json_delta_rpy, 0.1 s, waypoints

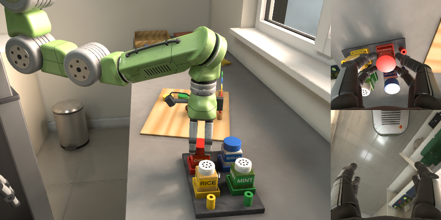R 383 -68 137, 0 0 -100, 0 100 0, 126, tips 18 -74 147, 18 74 147, -18 74 147, -18 -74 147. L 456 435 97, -1 0 -100, -67 74 0, 40, tips 18 28 146, 18 -28 146, -18 -28 146, -18 28 146. Base. Camera 869 -15 508, -69 56 -46, 64 77 -2

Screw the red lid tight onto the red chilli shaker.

{"right": {"position": {"x": -0.1, "y": -0.2, "z": 0.0}, "rotation": {"roll": 0.1, "pitch": -0.1, "yaw": 0.0}}, "left": {"position": {"x": 0.2, "y": 0.3, "z": 0.2}, "rotation": {"roll": 0.2, "pitch": -0.1, "yaw": 49.3}, "thumb": {"thumb_x": 0.1, "thumb_y": 0.4, "thumb_z": -0.1}, "index": {"index_x": 0.0, "index_y": 0.6, "index_z": -0.1}, "middle": {"middle_x": 0.0, "middle_y": -0.3, "middle_z": 0.0}, "ring": {"ring_x": 0.0, "ring_y": 0.1, "ring_z": -0.1}}, "base": {"forward": 0.0, "left": -0.4, "turn_left": 0.0}}
